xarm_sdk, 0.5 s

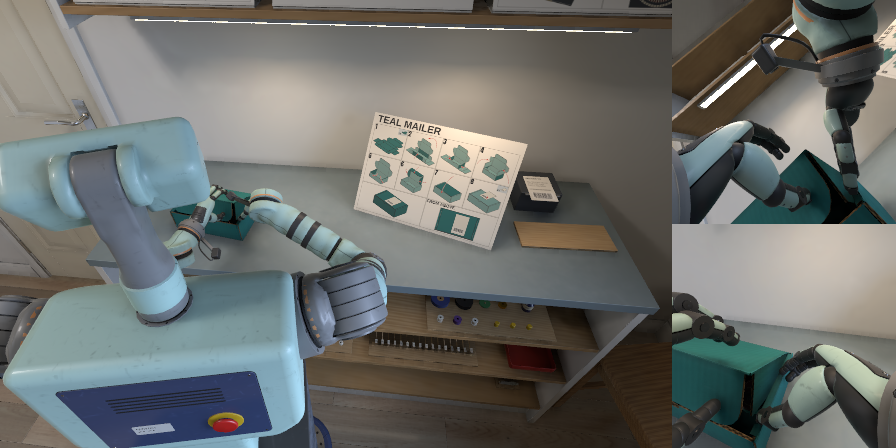R 552 -13 77, 23 61 -76, 92 -40 -5, 49, tips 14 9 105, 18 71 105, 4 70 105. L 535 40 130, 79 -34 -51, -47 19 -86, 49, tips 12 -6 104, 18 -67 105, 3 -67 105. Base. Camera -270 -193 820, 70 -7 -71, -11 -99 -1
right.set_servo_cartesian([552.1, -13.1, 77.3, -176.5, -40.4, 64.2])
right.set_gripper_position(520)
right.move_thumb(14.2, 8.6, 105.0)
right.move_index(17.7, 70.8, 105.2)
right.move_middle(3.6, 70.2, 104.7)
left.set_servo_cartesian([535.2, 40.5, 130.2, -120.7, -0.6, -113.1])
left.set_gripper_position(511)
left.move_thumb(12.4, -6.1, 104.2)
left.move_index(17.7, -67.1, 105.3)
left.move_middle(3.4, -67.3, 105.2)
base.move(0.0, 0.0, 0.0)

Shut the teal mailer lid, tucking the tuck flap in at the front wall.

right.set_servo_cartesian([552.6, -12.4, 68.5, -176.6, -39.8, 64.0])
right.set_gripper_position(526)
right.move_thumb(4.5, 7.5, 103.6)
right.move_index(15.1, 70.2, 105.2)
right.move_middle(3.6, 70.3, 104.8)
left.set_servo_cartesian([549.4, 35.3, 116.6, -141.6, -0.4, -113.3])
left.set_gripper_position(430)
left.move_thumb(12.4, -13.6, 104.3)
left.move_middle(3.5, -67.5, 105.2)
base.move(0.0, 0.1, 0.0)
